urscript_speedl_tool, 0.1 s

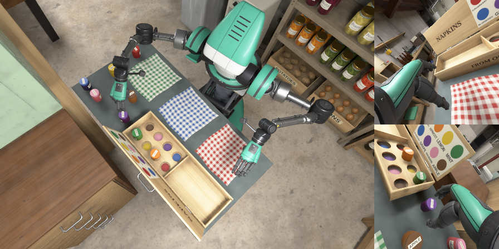R -266 1127 567, -1 100 -2, -21 -2 -98, 69, tips 15 5 125, 24 89 125, 6 89 125, -10 40 66, -21 39 60. L 297 1109 253, -19 94 -29, 49 35 80, 96, tips 15 12 123, 21 -106 124, 4 -106 125, -13 -107 122, -28 -104 102. Base. Camera 1264, 4 93 37, 100 -5 0

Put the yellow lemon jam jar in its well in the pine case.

speedl(in_tool([-0.149, -0.176, -0.002, -0.04, 0.07, 0.33]), a=5) # right
rq_move(71) # right
set_thumb([0.000, 0.000, 0.000]) # right
set_index([0.000, 0.000, 0.000]) # right
set_middle([0.000, 0.000, 0.000]) # right
set_ring([0.000, 0.000, 0.000]) # right
set_little([0.000, 0.000, 0.000]) # right
speedl(in_tool([0.000, 0.000, 0.000, 0.00, 0.00, 0.00]), a=5) # left
rq_move(0) # left
set_thumb([0.000, 0.000, 0.000]) # left
set_index([0.000, 0.000, 0.000]) # left
set_middle([0.000, 0.000, 0.000]) # left
set_ring([0.000, 0.000, 0.000]) # left
set_little([0.000, 0.000, 0.000]) # left
set_base([0.000, 0.000, 0.00])
